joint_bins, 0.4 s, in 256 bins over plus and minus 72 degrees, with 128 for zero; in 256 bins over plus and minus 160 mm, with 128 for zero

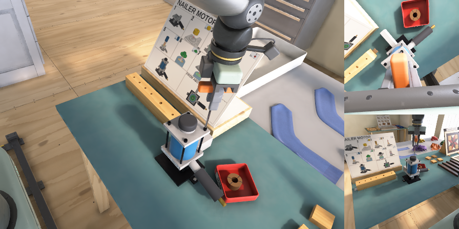R joints 9 26 -1 92 0 63 24, 568 -89 1098, 0 0 -100, -56 -83 0, 19. Torso joints 574. Camera 200 -342 1474, 49 51 -71, 78 -62 9

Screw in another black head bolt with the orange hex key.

141 129 145 128 120 128 44 0 128
